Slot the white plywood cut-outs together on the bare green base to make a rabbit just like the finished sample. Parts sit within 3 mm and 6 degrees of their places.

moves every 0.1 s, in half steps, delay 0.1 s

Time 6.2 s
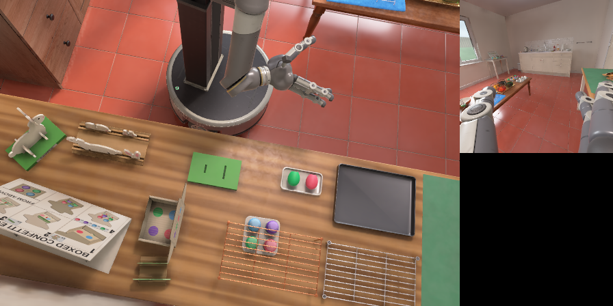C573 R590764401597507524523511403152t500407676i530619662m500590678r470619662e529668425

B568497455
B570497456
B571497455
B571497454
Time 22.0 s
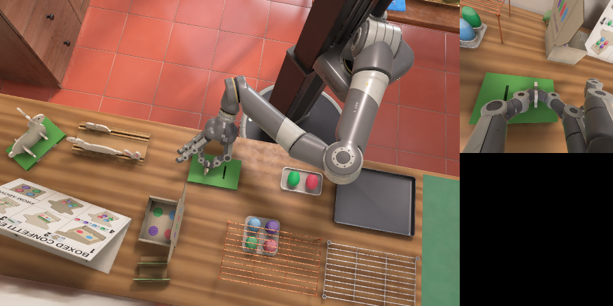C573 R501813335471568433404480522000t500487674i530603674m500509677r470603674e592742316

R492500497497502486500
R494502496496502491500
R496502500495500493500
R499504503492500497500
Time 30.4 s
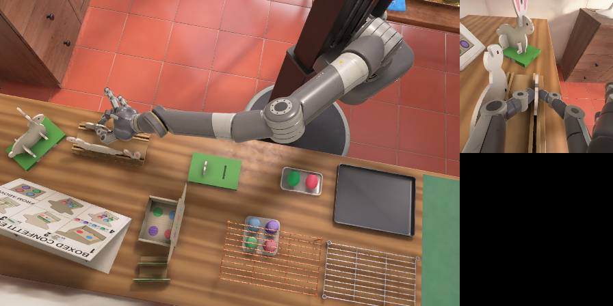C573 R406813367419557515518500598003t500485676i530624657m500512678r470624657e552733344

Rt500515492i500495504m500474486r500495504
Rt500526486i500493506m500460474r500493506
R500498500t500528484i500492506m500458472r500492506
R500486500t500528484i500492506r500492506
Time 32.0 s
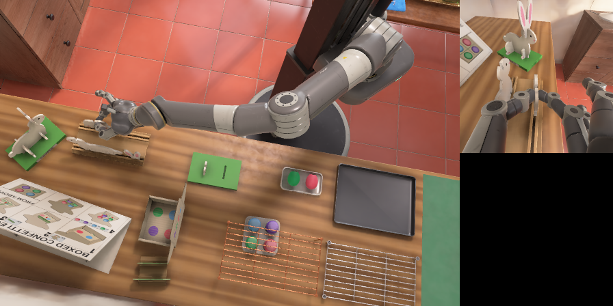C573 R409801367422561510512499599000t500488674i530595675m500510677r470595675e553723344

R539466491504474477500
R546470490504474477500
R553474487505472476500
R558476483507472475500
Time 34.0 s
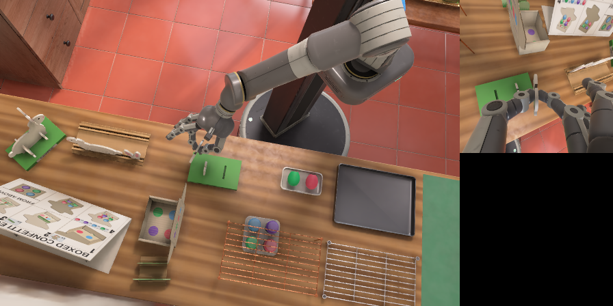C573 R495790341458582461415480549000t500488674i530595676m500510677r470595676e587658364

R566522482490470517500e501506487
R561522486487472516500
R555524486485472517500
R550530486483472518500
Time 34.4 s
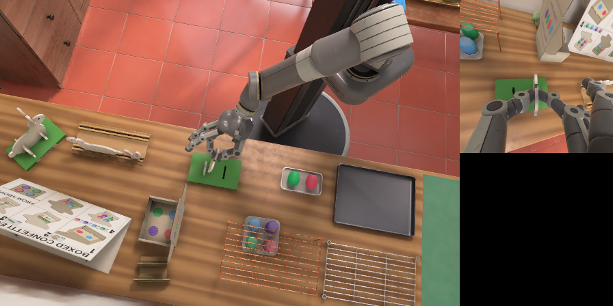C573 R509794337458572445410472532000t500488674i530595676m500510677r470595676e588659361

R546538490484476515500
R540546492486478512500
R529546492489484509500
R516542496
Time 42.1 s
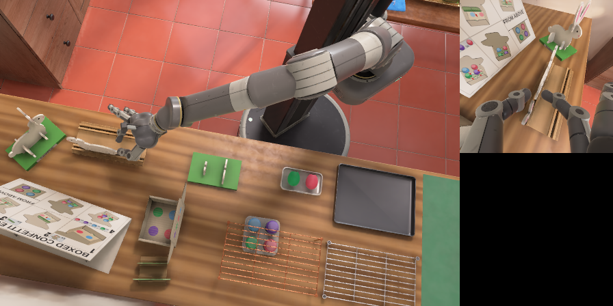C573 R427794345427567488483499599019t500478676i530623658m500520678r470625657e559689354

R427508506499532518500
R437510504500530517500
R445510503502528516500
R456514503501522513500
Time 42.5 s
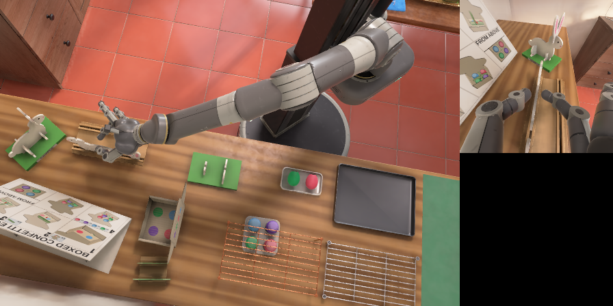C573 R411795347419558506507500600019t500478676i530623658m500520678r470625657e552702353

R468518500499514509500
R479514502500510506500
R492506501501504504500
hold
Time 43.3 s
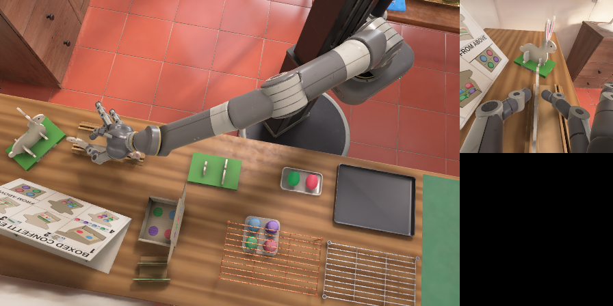C573 R405798347417553515518500598019t500478676i530623658m500520678r470625657e548713353

R501534502500502500500
R500534500
R500526500
R501518502
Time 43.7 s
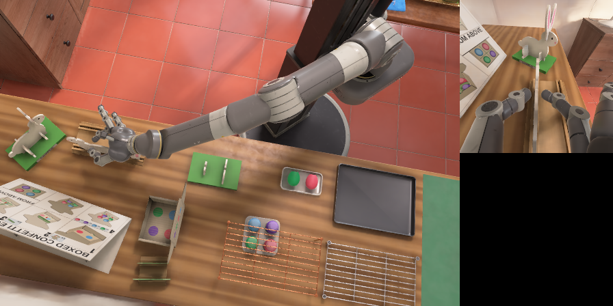C573 R405806347417553516518500598019t500478676i530623658m500520678r470625657e547719352

R500506500
hold
hold
Rt500505500m500494500
hold
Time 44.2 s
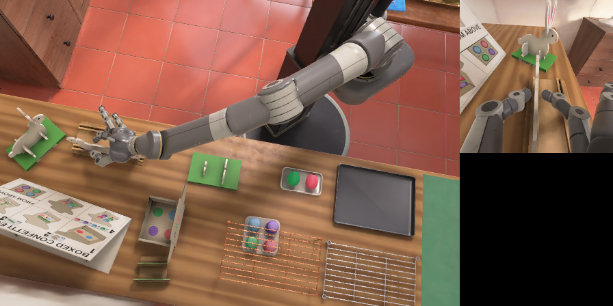C573 R405807347417553516518500598019t500478676i530623658m500520678r470625657e547721352

Rt500505500m500494500
Rt500505500m500494500
Rt500505500m500494500
Rt500505500m500494500
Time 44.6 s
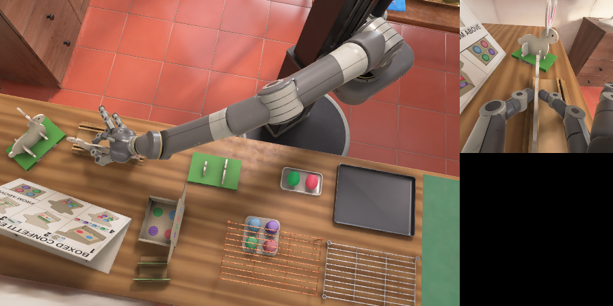C573 R405807347417553516518500598005t500484676i530623658m500512679r470625657e547721352

Rt500501500i500501499m500497499
Rt500511494i500499501m500481490r500496504
Rt500522488i500496503m500465478r500493506
Rt500530482i500492506m500456469r500493506
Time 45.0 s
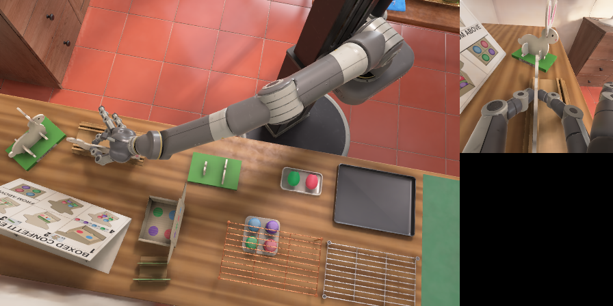C573 R405807347417553516518500598000t500486676i530622659m500510678r470623658e547721352

R500492500i500492506m500457470r500492506
R500480500t500529484i500492506r500492506
R500466500t500528484i500492505r500492506
R502454499i500492505r500492505
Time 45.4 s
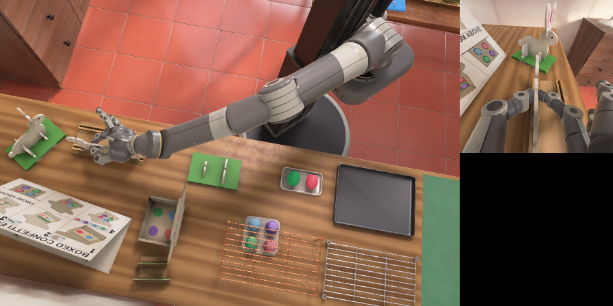C573 R405805347417553516519500598000t500487675i530613666m500509677r470614666e547719352

R503454501i500492505r500492505
R500462500i500492505r500492505
R501476502i500492505r500492505
Ri500493504
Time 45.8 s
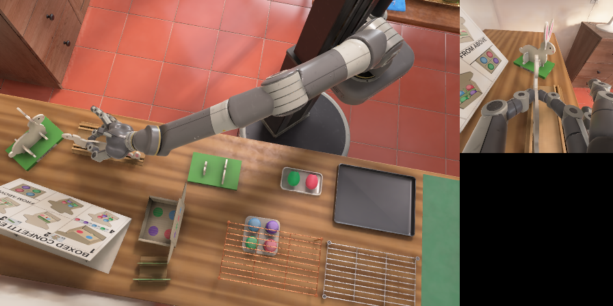C573 R405796347417553516518500598000t500487675i530603673m500509677r470604672e548712354

hold
R499500498
hold
R504486499
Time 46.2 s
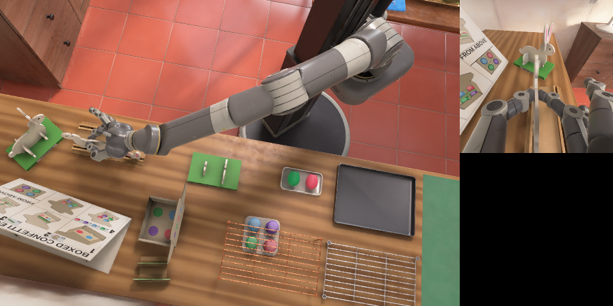C573 R405795347417553516518500598000t500487675i530598676m500509677r470600675e548711354

R510464498
R528444495
R553438494500502500500e553434470
R573438488
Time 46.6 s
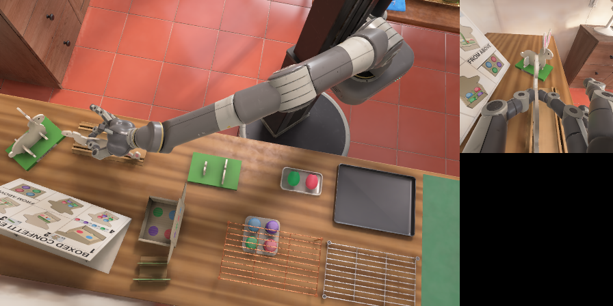C573 R410787347417553515518500598000t500487675i530598676m500509677r470600675e551704353

R586448484502502499500
R592460489
R596470487502504499500
R600478486
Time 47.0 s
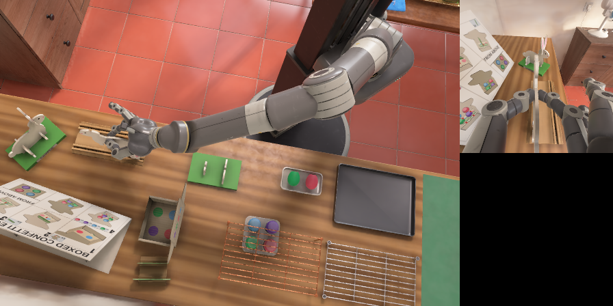C573 R429776344417553516519500598000t500487675i530598676m500509677r470600675e569690343

R602484485
R602488485502504499500
R602492485e593482469
R602498487e594488471
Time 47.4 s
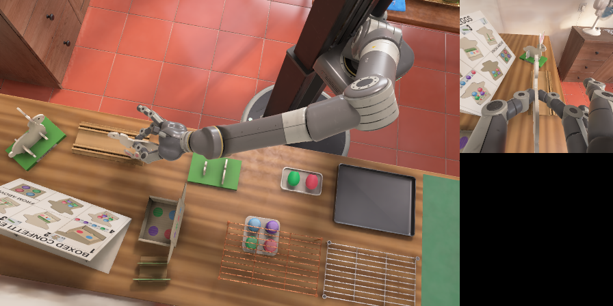C573 R451772340417553517520499598000t500487675i530598676m500509677r470599675e589683334

R604502484503502501500e591488480
R602504485504504500500e587488486
R600510486e583490492
R600514486e580492496
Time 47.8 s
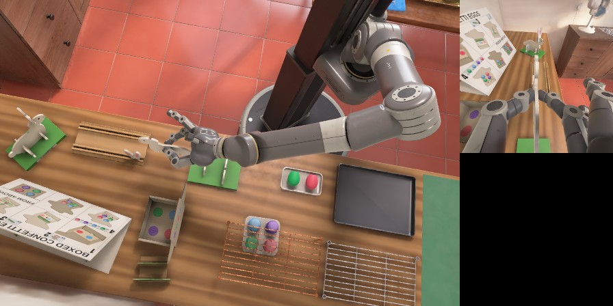C573 R474772336417553519521498598000t500487675i530598676m500509677r470599675e611681329

R602520485e579496498
R600526486502504499500e575502500
R595536485e568510498
R581546487
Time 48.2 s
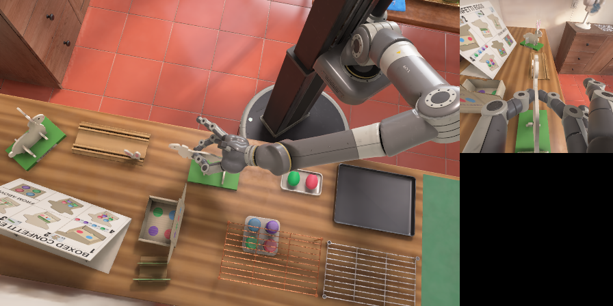C573 R496777332417553520522498597000t500487675i530598676m500509677r470599675e629681327

R563556492502502499500
R541556494
R518544497
R504528500500502500500
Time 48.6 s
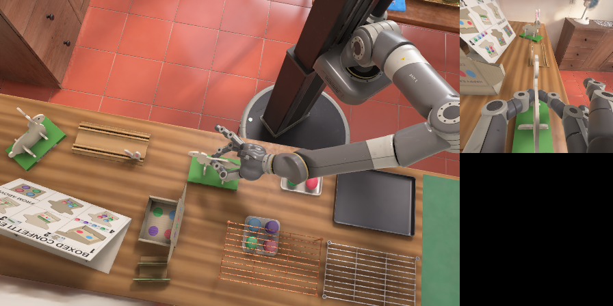C573 R508789331418553521523497597000t500487675i530598676m500509677r470599675e640688324

R501512502
hold
hold
hold
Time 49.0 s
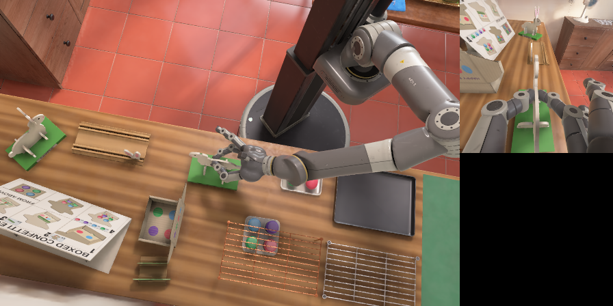C573 R508791331418552522524497597000t500487675i530598676m500509677r470599675e641692322

R499502498
R497504499501500497500
R497508499501502497500
R497510499
R500510500
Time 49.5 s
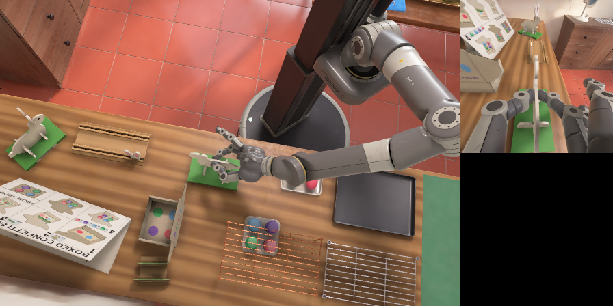C573 R508792331419553523525496597000t500487675i530598676m500509677r470599675e639691323

R502510499
R500510500
R500512500
R501512502
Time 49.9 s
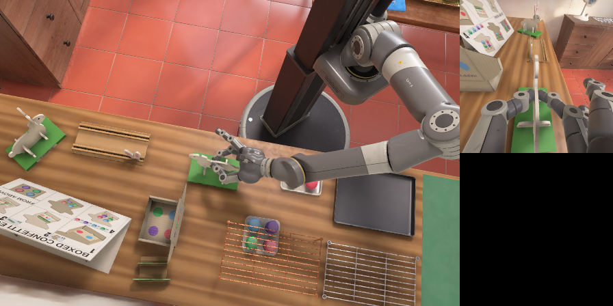C573 R508795330419553523525496597000t500487675i530598676m500509677r470599675e638693321

R501510502
R500510500
R500510500
R500510500
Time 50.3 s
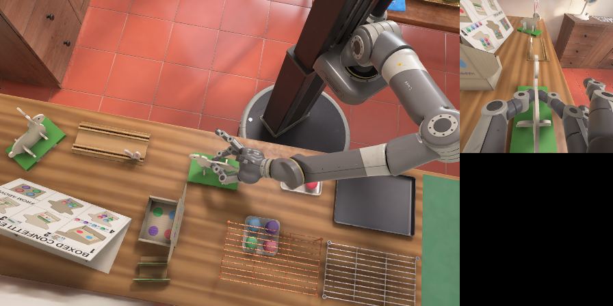C573 R508797331419553523525496597000t500487675i530598676m500509677r470599675e639696320

R500508500
R500508500
R500508500
R500508500
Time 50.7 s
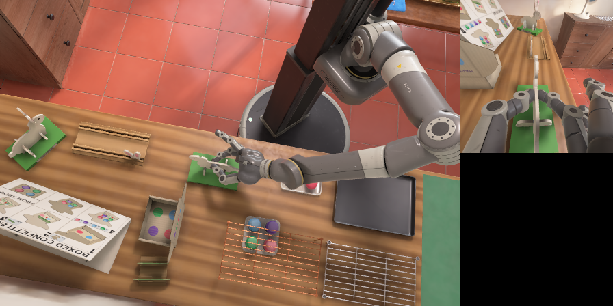C573 R508800331419553523525496597000t500487675i530598676m500509677r470599675e639698319

R500508500
R500510500
R500510500
R500510500
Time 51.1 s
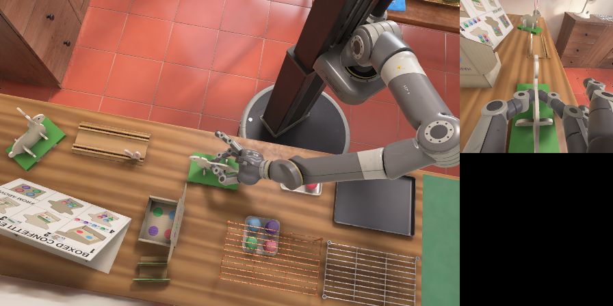C573 R508802331419553523525496597000t500487675i530598676m500509677r470599675e639700318

R500510500
R500510500
R500510500
R502510499
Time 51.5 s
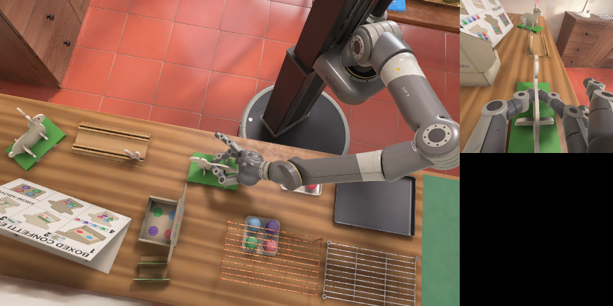C573 R508804330419553523525496597000t500487674i530598676m500509677r470599675e639702317

R503508501
R501504502
hold
hold
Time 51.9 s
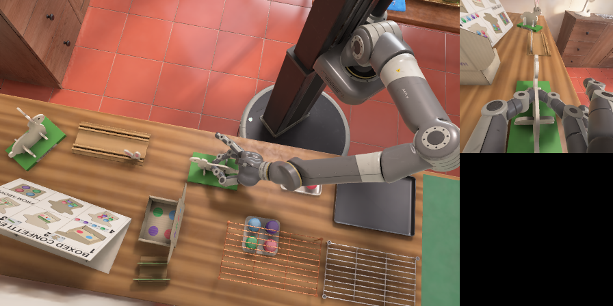C573 R508805331419553523525496597000t500487674i530598676m500509677r470599675e639704317

R500502500t500514494m500476488
Rt500499500m500499500
Rt500498500m500501500
Rt500498500m500502500
Rt500497500m500503500
Rt500493500i500508496m500508499r500507496
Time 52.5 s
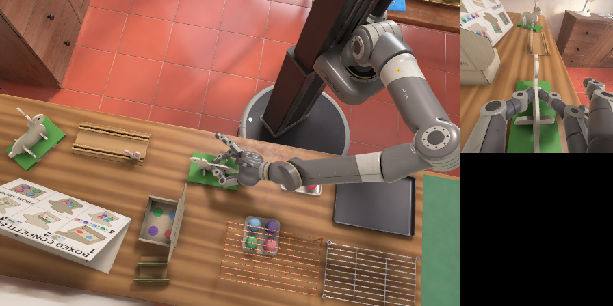C573 R508806330419553523525496597004t500485675i530598676m500512678r470599675e639704317

Rt500492501i500516491m500508500r500514491
Rt500495501i500520487r500514491
Ri500515489r500514490
Ri500509492m500501500r500513490
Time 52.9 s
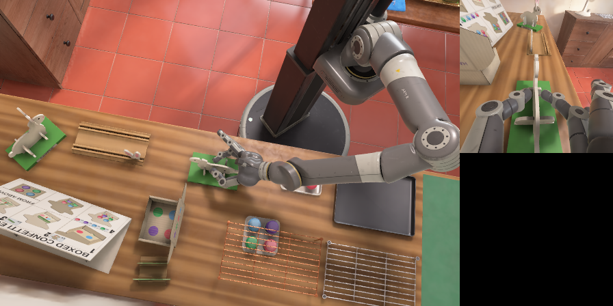C573 R508806331419553523525496597018t500478676i530612667m500519678r470611668e639704317

Ri500509492r500510492
Ri500508493
R500498500
Ri500506495r500501499
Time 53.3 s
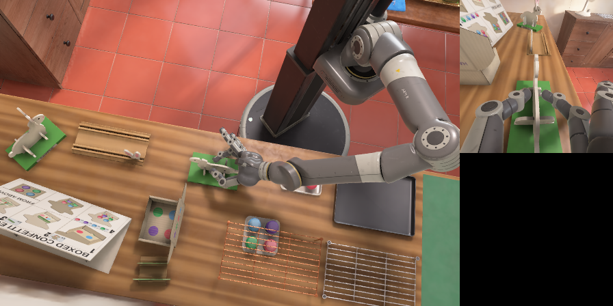C573 R508806331419553523525496597019t500478676i530619662m500520678r470624658e639704317

R500488500
R500468500i500505496
R488448503i500502498
R470434506500498500500r500502498
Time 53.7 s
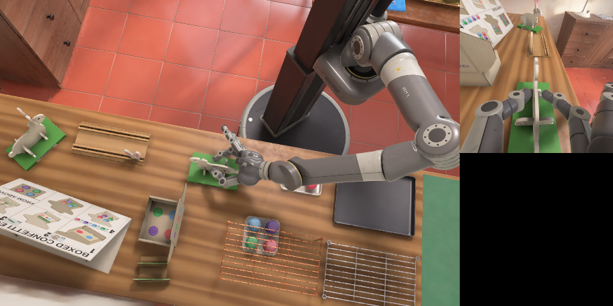C573 R508802330419553523525496597019t500478676i530624658m500520678r470623658e639701318

R445436509499498498500
R423452512497498499500
R406470514497498499500
R404482513497496499500
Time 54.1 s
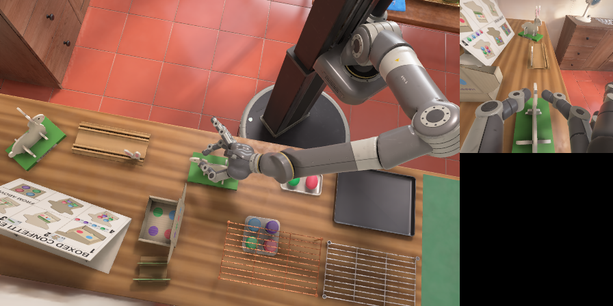C573 R496789332419554522524497597019t500478676i530625657m500520678r470623659e629690322

R405488515497496499500
R405494515r500503497
R402500514497498499500
R402504514497496497500
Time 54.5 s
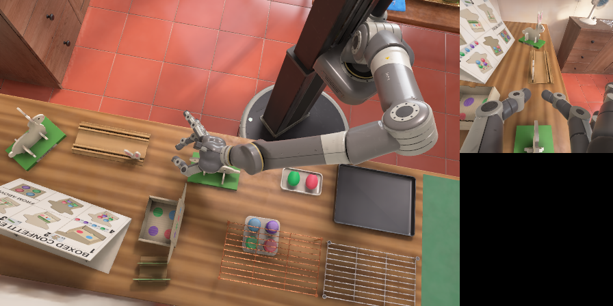C573 R475786336419555520522497598019t500478676i530625657m500520678r470623659e611690323

R405510515
R406516514497496499500
R414526511497496499500
R426534510497496499500
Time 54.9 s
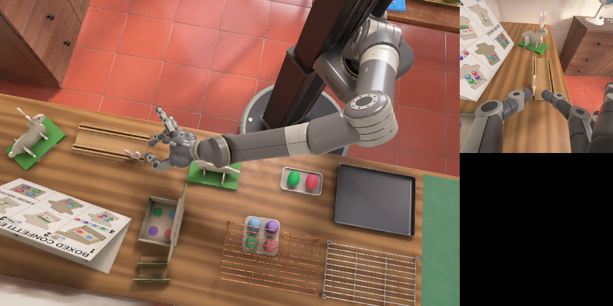C573 R453788339420557518520498598019t500478676i530625657m500520678r470622659e589692328

R447536506
R470536501497498499500
R490528497
R499514498
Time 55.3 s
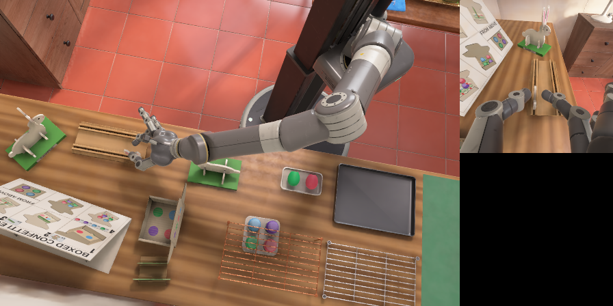C573 R441796341420558516519499598019t500478676i530625657m500520678r470622659e577699332

hold
hold
R500514500
R500528500
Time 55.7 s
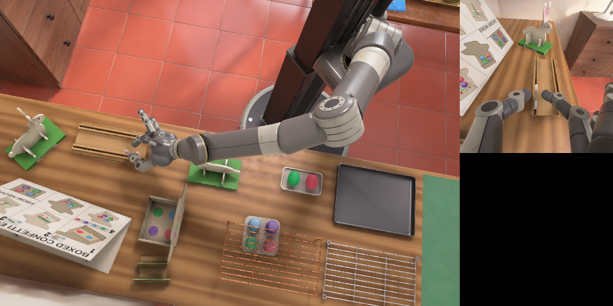C573 R440797341420558515519500598019t500478676i530625657m500520678r470622659e577701331

R502540499499500503500
R502546499
R502542499
R498534501
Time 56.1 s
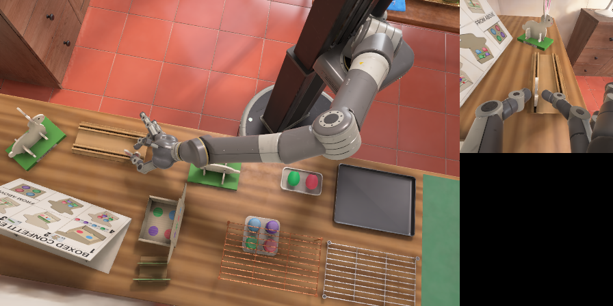C573 R441806341419557515518500598019t500478676i530625657m500520678r470622659e579712325

R501526502
R502520499
hold
hold
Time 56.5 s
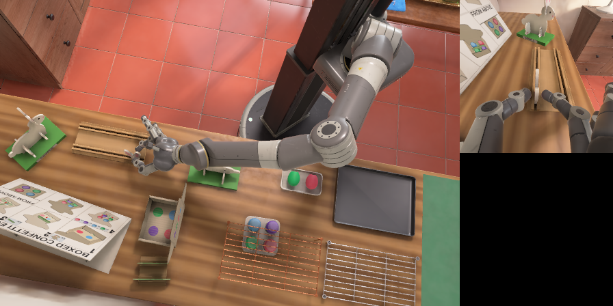C573 R441812341419557515519500598019t500478676i530625657m500520678r470622659e580720323

hold
Rt500504500m500496500r500502498
R500500500t500505500
Rt500505500m500495500
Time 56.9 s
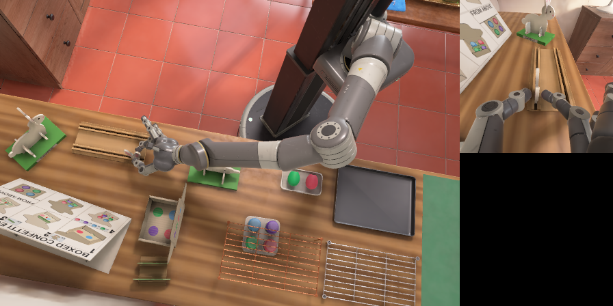C573 R441812341419557515518500598016t500479676i530625657m500519678r470622660e580720323

Rt500505500m500495500r500503497
Rt500505500m500495500
Rt500505500m500495500
Rt500505500m500495500
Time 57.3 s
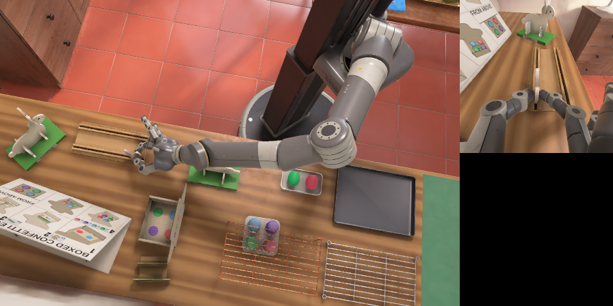C573 R440812341419557515518500598005t500485676i530625657m500513678r470621660e580720323

Rt500501499m500499499
Rt500511495i500496503m500482491r500502498
Rt500522488i500493506m500466480r500498501
R500498500t500529483i500493506m500456471r500495504
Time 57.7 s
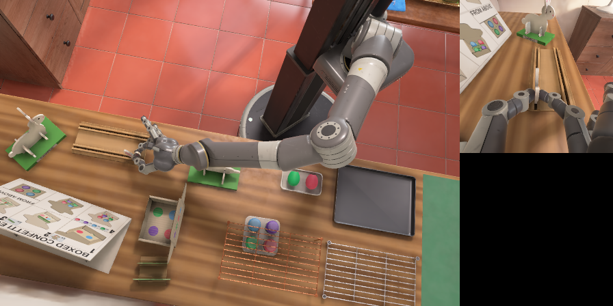C573 R441812341419557515518500598001t500487675i530622659m500511677r470620661e580720323

R500488500i500492506m500458472r500493505
R500476500i500492506m500458472r500495504
R500470500i500492506r500497502
R501474502i500492505
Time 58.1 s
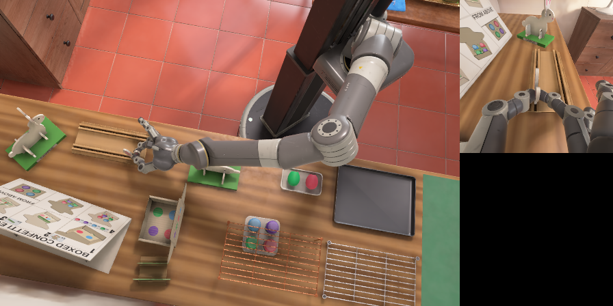C573 R440809341419557515518501598000t500488675i530613666m500510677r470609670e580717324

R501484502i500492505r500500499
Ri500492505r500501499
Ri500492505
hold
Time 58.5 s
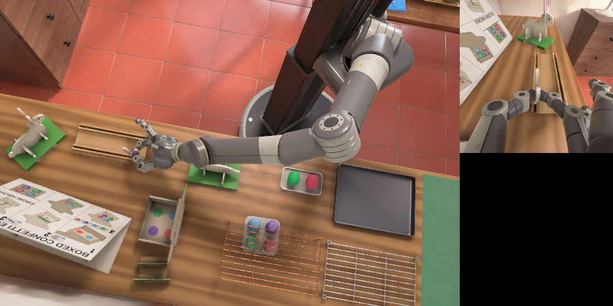C573 R441806341419557515518500598000t500488674i530604672m500510677r470604673e579713325

R500496500
R504476500500496500500
R509454501501488497500e525482492
R517444500500478496500e539490484
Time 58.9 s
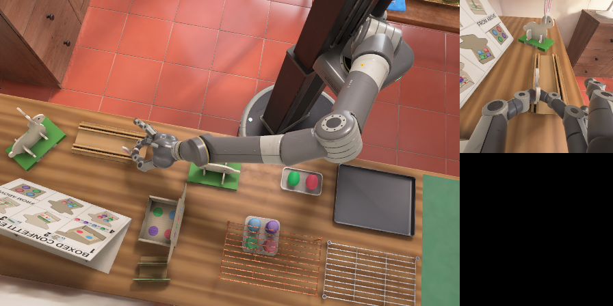C573 R441802341419557513516500599000t500488674i530599675m500510677r470603673e581712324

R523440504500470496500e544498480
R530444499501466497500e539496484
R533450497501464497500e529490491
R537456500500464496500e520484496
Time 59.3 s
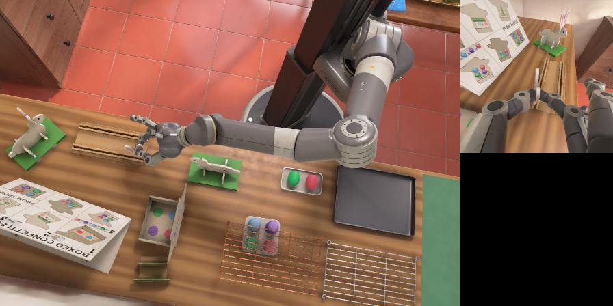C573 R447790340420560495493499600000t500488674i530599675m500510677r470603673e589710321

R540460499500464496500e512472504
R547464498500464496500
R549468498500464496500
R550472497502464495500
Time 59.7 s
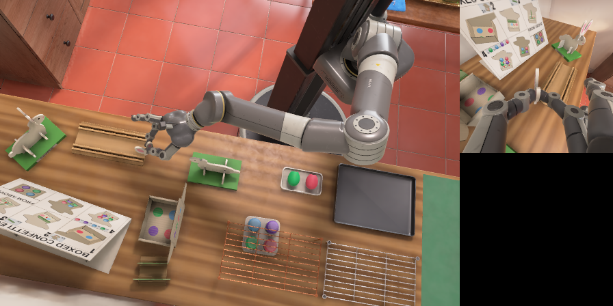C573 R457781339426562474466499594000t500488674i530599675m500510677r470603673e593705321

R553476498502464495500
R553478498503464497500
R553482498503464497500
R552486496502464495500
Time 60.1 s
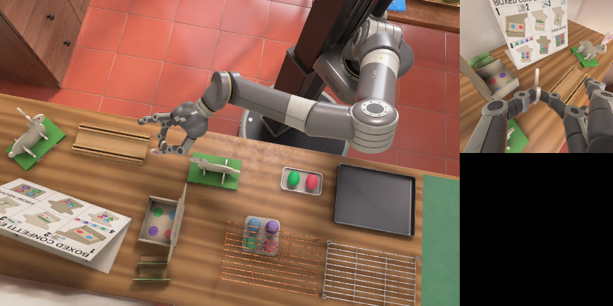C573 R469776338436564457442497582000t500488674i530599675m500510677r470603673e594695325

R552488496502464495500
R550490497504462494500
R548492496504462494500
R544496497503464497500
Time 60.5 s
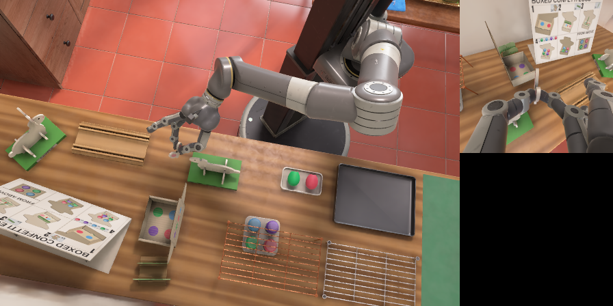C573 R480773337452567443422497563000t500488674i530599675m500510677r470603673e592684332

R542498496503464497500
R537500496505462496500
R533504497505462496500
R530508499503466497500
